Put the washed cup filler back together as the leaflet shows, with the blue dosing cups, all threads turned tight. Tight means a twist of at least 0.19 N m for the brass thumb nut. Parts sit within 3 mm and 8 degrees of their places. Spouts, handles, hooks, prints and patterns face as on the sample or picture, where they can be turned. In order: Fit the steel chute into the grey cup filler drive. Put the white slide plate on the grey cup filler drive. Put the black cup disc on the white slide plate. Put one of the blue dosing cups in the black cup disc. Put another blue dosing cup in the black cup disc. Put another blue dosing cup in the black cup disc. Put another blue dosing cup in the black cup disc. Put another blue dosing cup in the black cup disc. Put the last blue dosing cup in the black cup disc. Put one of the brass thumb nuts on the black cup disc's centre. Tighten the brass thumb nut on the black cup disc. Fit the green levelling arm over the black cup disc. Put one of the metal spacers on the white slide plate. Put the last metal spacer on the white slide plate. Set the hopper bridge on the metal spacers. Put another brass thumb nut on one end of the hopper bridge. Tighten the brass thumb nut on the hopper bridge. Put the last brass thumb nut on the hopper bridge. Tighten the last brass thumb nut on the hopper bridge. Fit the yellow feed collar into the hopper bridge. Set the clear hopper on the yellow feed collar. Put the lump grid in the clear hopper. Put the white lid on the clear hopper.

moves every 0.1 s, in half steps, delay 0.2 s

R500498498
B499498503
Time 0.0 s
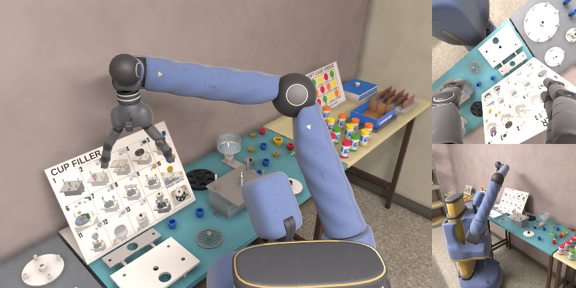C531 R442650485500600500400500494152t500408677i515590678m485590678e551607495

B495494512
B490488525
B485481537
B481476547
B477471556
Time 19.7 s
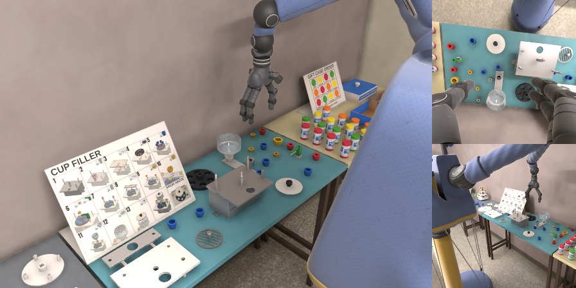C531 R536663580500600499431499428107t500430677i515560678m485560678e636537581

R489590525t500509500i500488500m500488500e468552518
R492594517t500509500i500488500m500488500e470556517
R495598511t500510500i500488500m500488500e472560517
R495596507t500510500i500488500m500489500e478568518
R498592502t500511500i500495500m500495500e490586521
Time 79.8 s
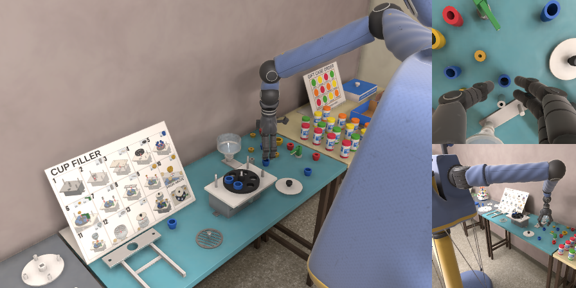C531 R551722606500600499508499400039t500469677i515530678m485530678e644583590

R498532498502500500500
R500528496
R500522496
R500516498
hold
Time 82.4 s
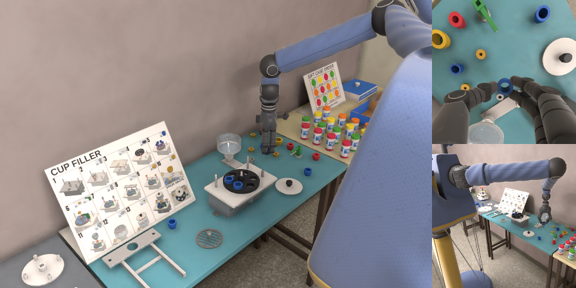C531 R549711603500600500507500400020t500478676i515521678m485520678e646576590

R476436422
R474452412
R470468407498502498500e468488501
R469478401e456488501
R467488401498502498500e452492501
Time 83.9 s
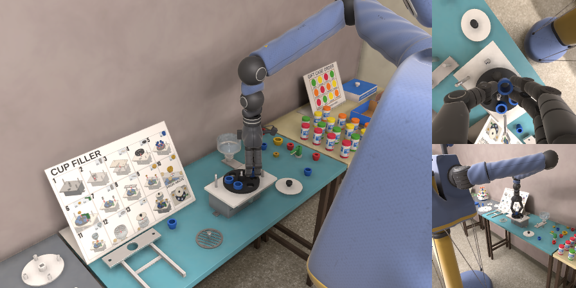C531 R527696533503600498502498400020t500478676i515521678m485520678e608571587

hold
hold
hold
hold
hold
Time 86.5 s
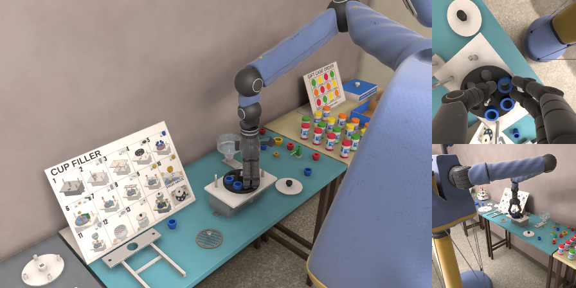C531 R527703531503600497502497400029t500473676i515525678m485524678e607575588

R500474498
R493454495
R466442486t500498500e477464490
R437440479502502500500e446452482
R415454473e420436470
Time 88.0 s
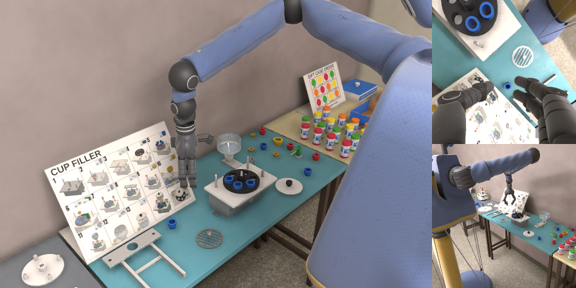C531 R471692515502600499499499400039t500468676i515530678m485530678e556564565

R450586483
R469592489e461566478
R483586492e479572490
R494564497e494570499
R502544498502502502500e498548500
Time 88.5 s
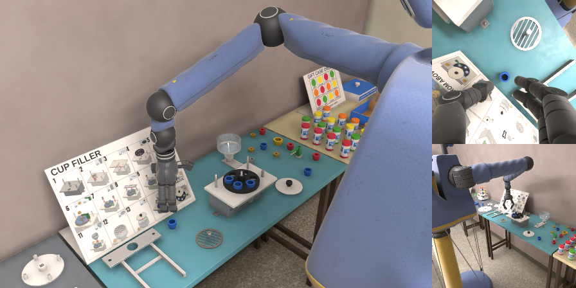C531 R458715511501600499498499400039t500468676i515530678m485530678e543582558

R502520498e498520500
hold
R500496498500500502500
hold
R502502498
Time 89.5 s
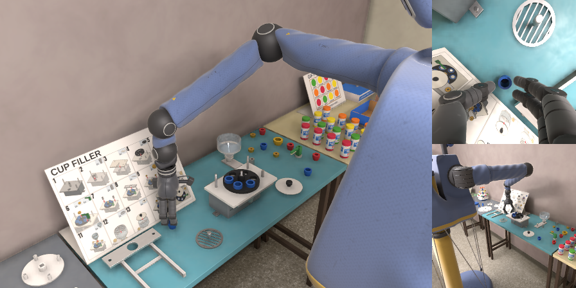C531 R458727511500600499497499400035t500471676i515528678m485529677e542591558

R502518496t500498501i500501501m500501501
Ri500501500
hold
Rt500501500i500499500m500499500
R500498498t500505500i500495500m500495500
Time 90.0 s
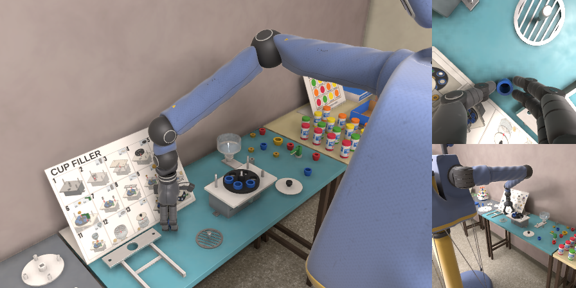C531 R458731511500600500497500400034t500471677i515528678m485528678e542595557

hold
Rt500505500i500495500m500495500
Rt500505500i500495500m500495500
Rt500501500i500499500m500495500
Rt500502499i500499499m500499499
Rt500509497i500494498m500495498
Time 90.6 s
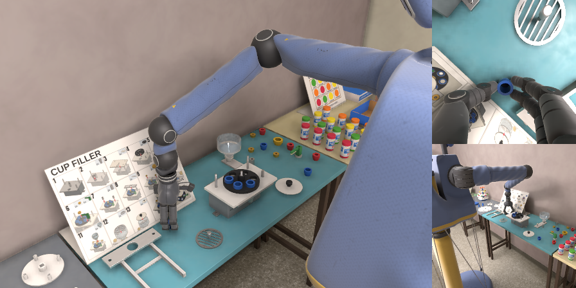C531 R458732511500600500497500400023t500476677i515522678m485522679e542595557

Rt500516494i500489496m500490496
Rt500516494i500488496m500489496
Rm500488496
Ri500487496
hold
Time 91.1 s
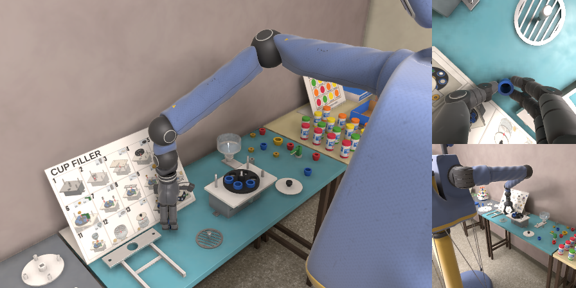C531 R458732511500600500497500400021t500479676i515522678m485522678e542595557

Rm500488496
hold
Rt500516494i500487496m500487496
R500484498500498500500
R502464498500496500500i500486495
R504438500500488500500m500486495
R508416499500480500500e509432507
R515400504500474500500
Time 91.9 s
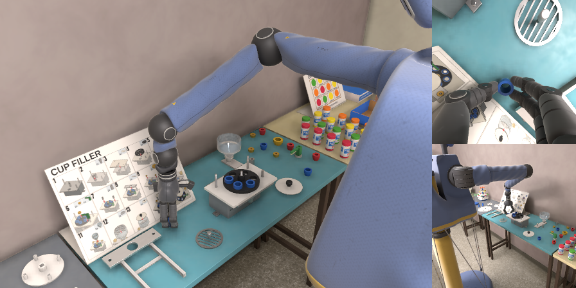C531 R458727511499600499499499400021t500479676i515522678m485521678e543590559

R523398508500472498500
R538404514500472498500
R550406521500470498500
R565420527500470498500e561434528
R578438530500472498500e570444531
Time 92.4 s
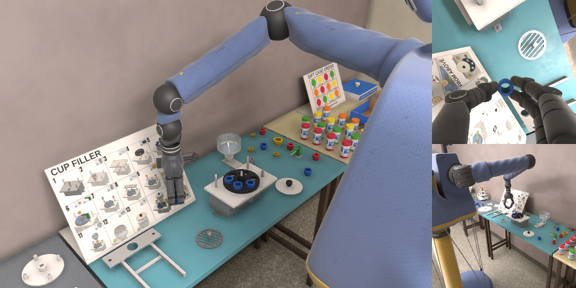C531 R465700514499600500525500403020t500478676i515522678m485521678e553568564

R590454535500472498500e580460538
R595466538500470496500e585466539
R599484540500470496500e587480539
R601494539500470498500e590486537
R601498539500472498500e594490536
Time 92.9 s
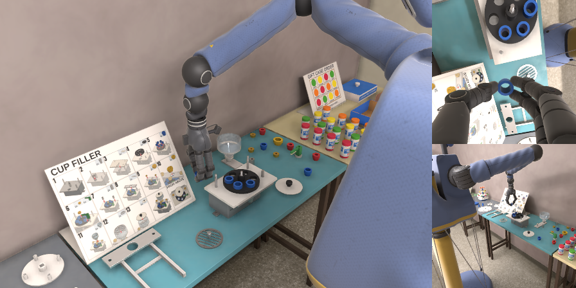C531 R488687524500600500551500414020t500478676i515522678m485521678e576556574

R599498540500472496500e592496532
R599500540500470496500e596496530
R599506538500472498500e597498526
R588522535500472498500
R571544529500472498500
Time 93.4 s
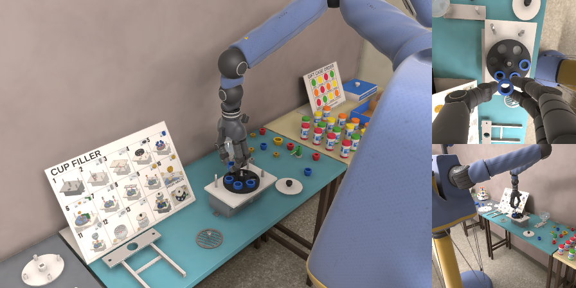C531 R516688536501600500573499431020t500478676i515522678m485521678e603553583

R546554517500478498500
R521546508502486498500
R506528499502492500500
hold
hold
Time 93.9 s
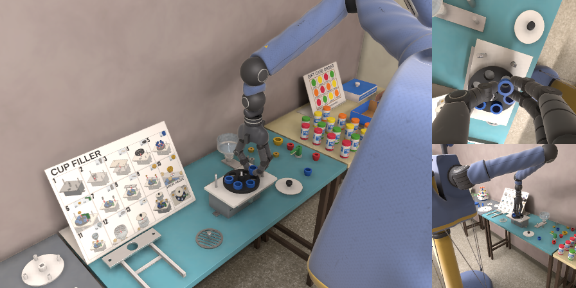C531 R530699542501600500585499447020t500478676i515522678m485521678e611560586

hold
hold
R500500496
R499504494500500498500
R501506494
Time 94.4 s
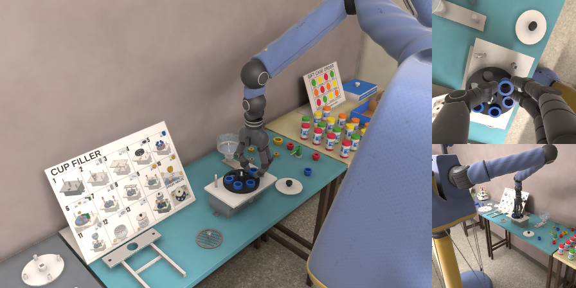C531 R530700542501600500585499448020t500478676i515522678m485521678e611561586

R501508494
R500508496
R500508498e498504500
R500504498
hold
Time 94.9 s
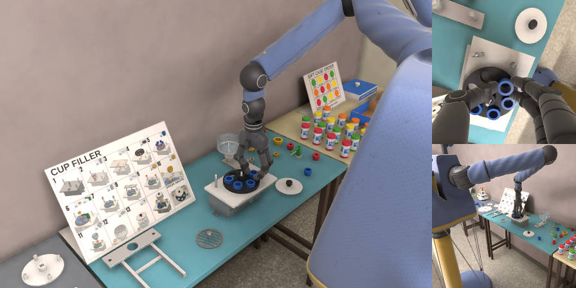C531 R530702541502600500585498448020t500478676i515522678m485521678e609562586

hold
R500498496498498500500
R500498498498494500500
R500496500500492500500
R500496500502494500500
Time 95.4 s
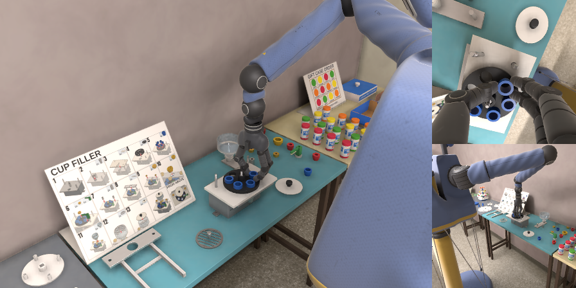C531 R530703541502600499586498449020t500478676i515522678m485521678e610562586

hold
hold
Rt500512496i500490497m500490497
Rt500503499i500497499m500497499
R500496496t500499500i500501500m500501500
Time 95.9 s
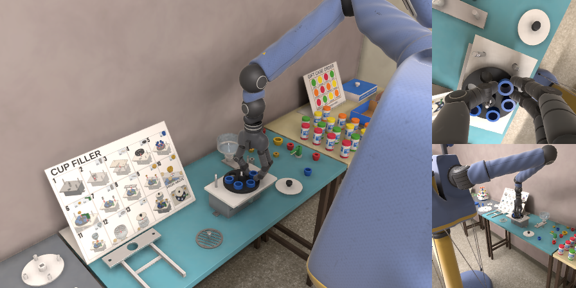C531 R530703541502600500588498452021t500478676i515522678m485521678e609562586

Rt500498500i500502500m500502500
Rt500497500i500503500m500503500
Ri500503500m500503500
hold
Rt500498500i500501500
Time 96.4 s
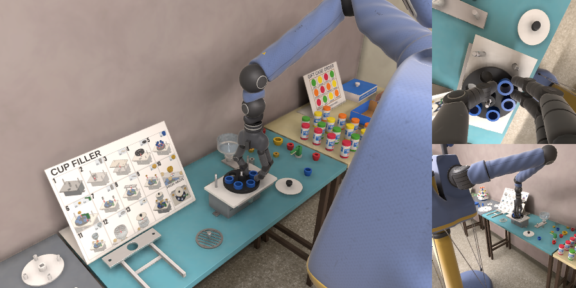C531 R530703541502600500588498452028t500474677i515525678m485525678e609562586

hold
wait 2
R502478500500502500500t500496500i500504500m500504500
R506458503500506500500
R526454517500518500500
R550462533500530500500m500502500e577486506
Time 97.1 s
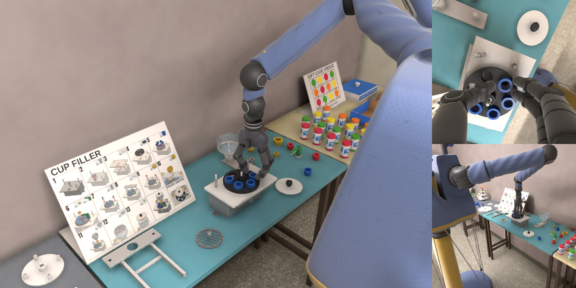C531 R530699542502600500587498450036t500470677i515529678m485528678e612559586

R563474542500534500500t500499500e593494508
R565484543500534500500e593504506
R565490543500534500500e591508502
R565492545502536500500
R567494545502536498500
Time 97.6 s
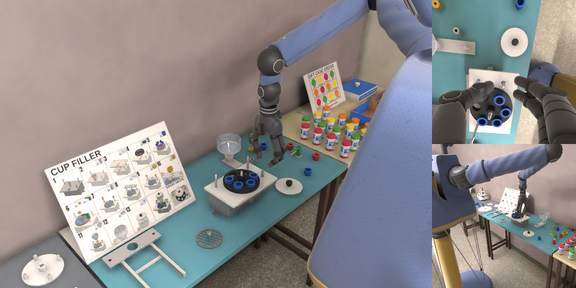C531 R546693553501600499567499426039t500468677i515530678m485530678e636558587

R567496545500534498500
R567498545500534500500e587516491
R567500545502536500500
R567502545502534500500
R565508543502534498500
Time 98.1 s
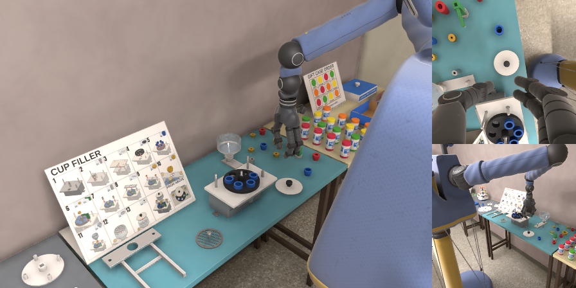C531 R565692567500600499539499408039t500468677i515530678m485530678e661561585

R563516542502534498500
R561522542502534500500e579550484
R559532540500534500500
R556542536500536500500
R546554531502536500500
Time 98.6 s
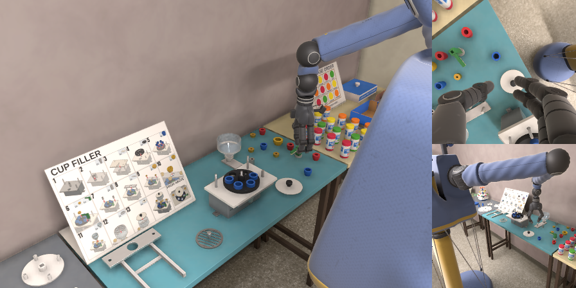C531 R582698579500600498507498400039t500468677i515530678m485530678e682572581

R539564524502534500500e533556490
R528568515502532500500
R519568508502532500500
R506554503502526500500
R502536498502518500500e502536502
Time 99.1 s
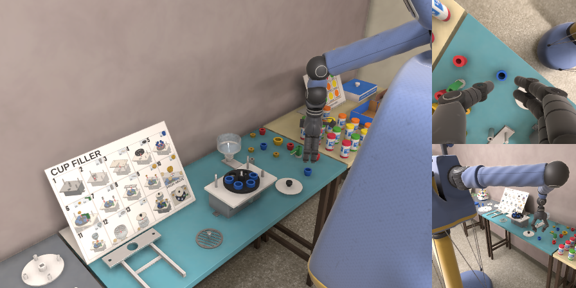C531 R592716586500600499474499403039t500468677i515530678m485530678e688583580

R502516498
R504506496
hold
hold
hold
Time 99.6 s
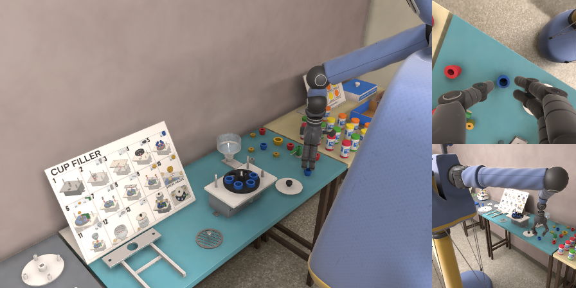C531 R592722586500600499467499406039t500468677i515530678m485530678e688588580

hold
R498512502t500503499i500498499m500498499
R496526504502502502500t500506498i500495499m500495499
R498532504t500503500i500498500m500498500
R500526500t500505499i500496499m500496499
R502522496t500498501i500501501m500501501
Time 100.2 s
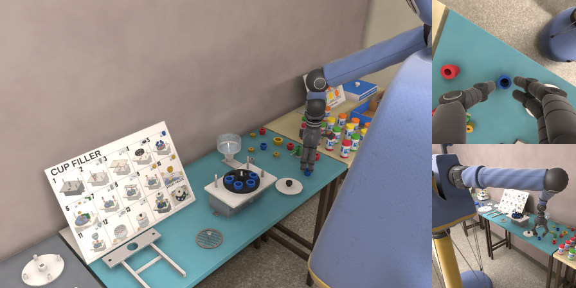C531 R592727588500600500466500406032t500472676i515527677m485527678e687590580

R500516496
R500508498i500502501
Rm500501500
hold
Rt500504500i500495500m500495500
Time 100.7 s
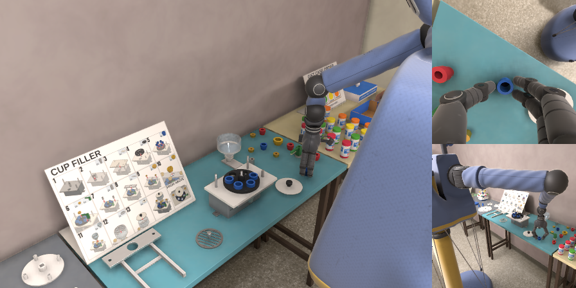C531 R592731588499600500466500406035t500471677i515528678m485528678e686592581

Rt500505500
Rt500505500i500495500m500495500
Rt500505500i500495500m500494500
Rt500501500i500499500m500494500
Rt500499500m500494500
Rt500505499i500496499m500498499
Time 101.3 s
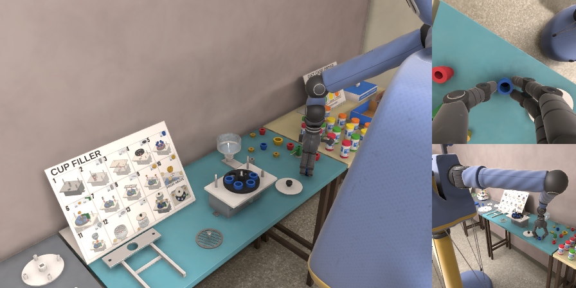C531 R592731588499600500466500406024t500476677i515523679m485522678e686591581

Rt500512496i500491497m500494497
hold
Rt500512496i500490497m500492497
Rt500512496m500491497
Ri500489497
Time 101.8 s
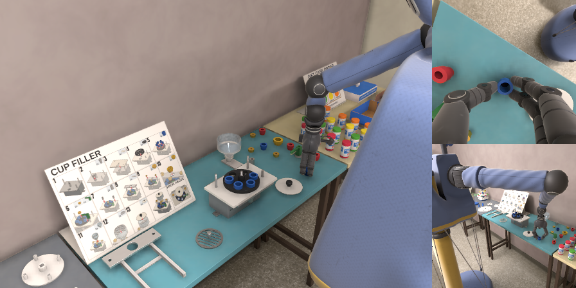C531 R592731588499600500466500406021t500477676i515522678m485520678e686592581

Rt500513495i500489496
R500492496m500490496
R500476496500502500500
R498456498500506500500t500514495i500488496
R496430496500516500500
R489410493498526498500
R480402486498532498500t500516494i500487495m500489496
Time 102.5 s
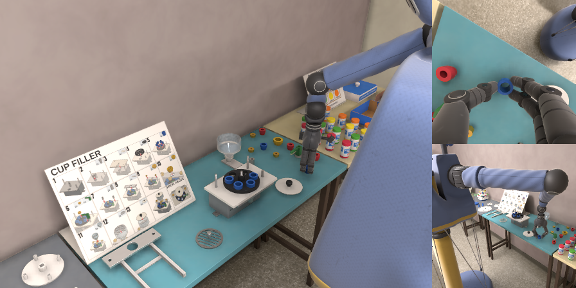C531 R592725588499600500462500407021t500477676i515522678m485520678e689589579

R468398481500534498500t500517493i500486495m500488496e488464503
R455406475498534498500e471458511
R440410468498534498500e458460517
R427428460498534498500
R420450452498534498500e420464523
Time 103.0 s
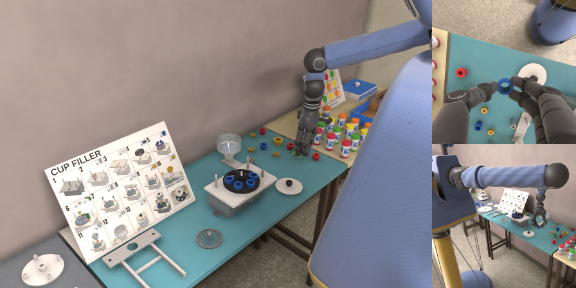C531 R584699583499600499436499423020t500478676i515522678m485520678e685579581

R412462449498534498500e410456524
R410474447500534498500e402466523
R408486446500534500500e404482520
R410494445498532500500e403494516
R410496447498532500500e401498513
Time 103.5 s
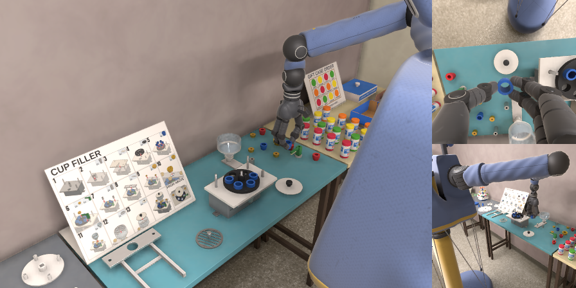C531 R561689570500600498415499447020t500478676i515522678m485520678e659570587

R408496446498534500500e405500510
R407500444498534500500e396486503
R410504447498532500500e395476497
R421520454500532502500e409496496
R435536461500530502500
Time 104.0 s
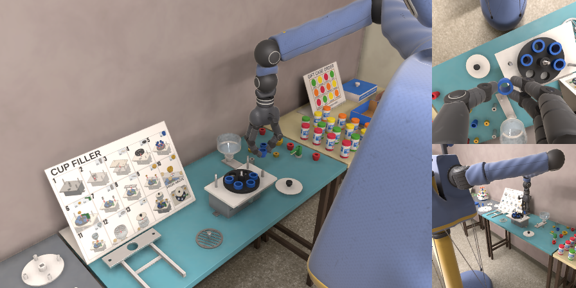C531 R535689556500600497403500476020t500478676i515522678m485520678e628566589

R461540476498522502500
R485534490498514502500
R500520496
hold
hold
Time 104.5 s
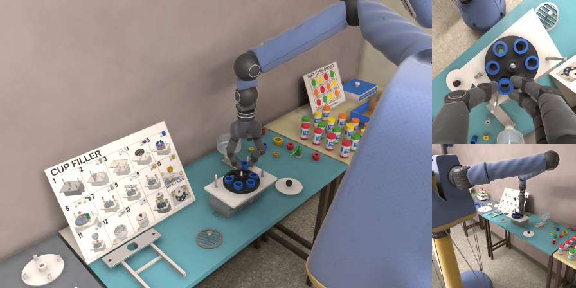C531 R523699550499600496400499497020t500478676i515522678m485520678e617572589

hold
hold
R500502498
R502504500502500502500
R502506500
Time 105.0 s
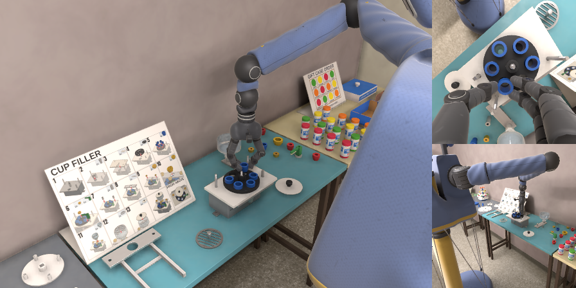C531 R523699549499600496400499497020t500478676i515522678m485520678e617572589

R500506498
R500506496
R500506496
R500506498
R500506498
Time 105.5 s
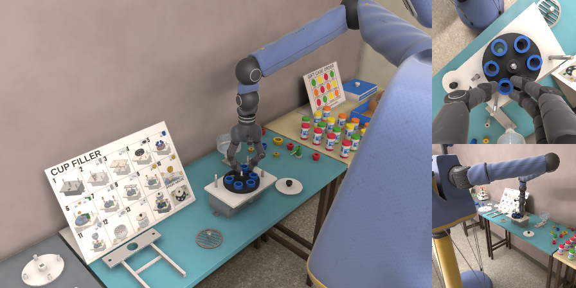C531 R523701550498600497400498497020t500478676i515522678m485520678e617574589

hold
hold
hold
Rt500508497i500493498m500494498
Rt500499500i500499500m500499500
Rt500499500i500501500m500501500
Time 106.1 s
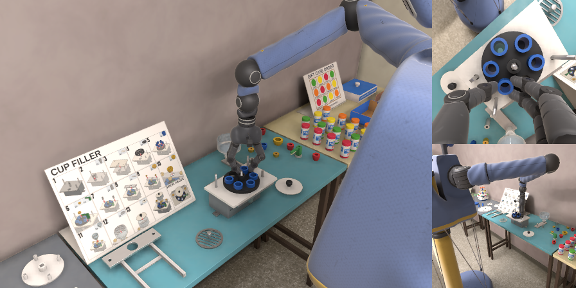C531 R523703550498600497400498497020t500478676i515522678m485520678e617575589

Rt500498500i500503500m500503500
Rt500498500i500504500m500504500
hold
Rm500503500
Rt500499500
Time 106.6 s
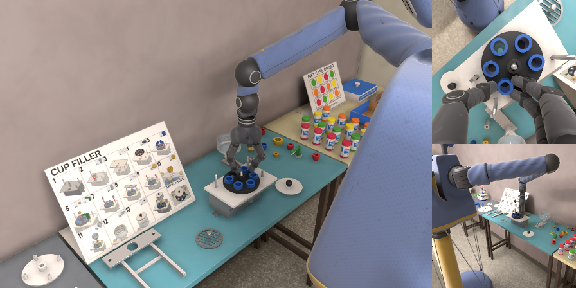C531 R523703550498600497400498497028t500474676i515525678m485523678e617575589

hold
Rt500499500m500501500
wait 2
R502476498t500494500i500505500m500506500e506486499
R502454504500502500500e514474499
R511446531500506500500e536472500
R523452560500510500500e552480500
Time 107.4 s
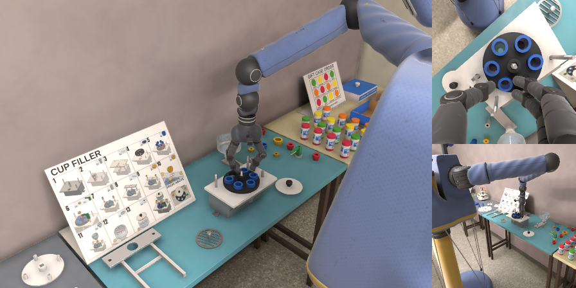C531 R524698550498600497400498498039t500469677i515530679m485530678e618571589

R527462584502512500500e561484502
R530476591502512500500e559494502
R530484595502512498500e555500502
R530490595502512498500e546502501
R532494593502512498500e538504500
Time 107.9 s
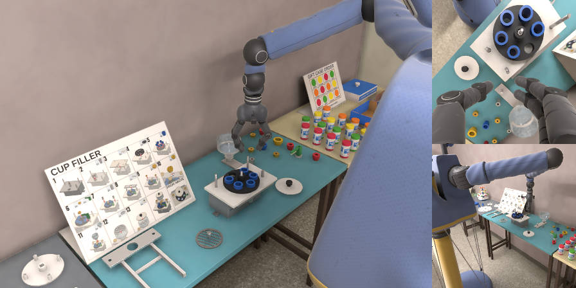C531 R531690573498600497400498508042t500467677i515531679m485532678e633567589

R532496593502512500500e536506500
R532498595502512500500e528504499
R532498595502512500500
R533498597504512500500
R532500595504512498500
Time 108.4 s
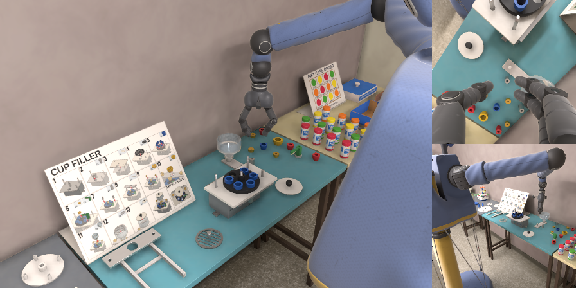C531 R540690600498600497402499520042t500467677i515531679m485532678e643568589

R532508595502512498500e502510502
R530518591502512500500e496512502
R529532587504512500500e490520503
R527546580504512500500
R523564568504512500500
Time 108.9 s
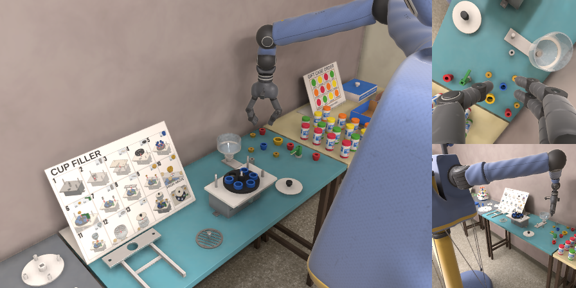C531 R549694627499600498405499531042t500467677i515531679m485532678e644570589

R518576554504512500500
R512586535504512500500
R506582517504510500500e472548505
R503564506502508500500
R500540498502506500500
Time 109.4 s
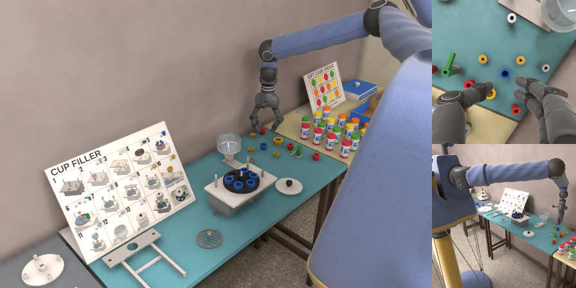C531 R553716641500600499409500541042t500467677i515531679m485532678e639582591

R499520494
R498502496
hold
hold
hold
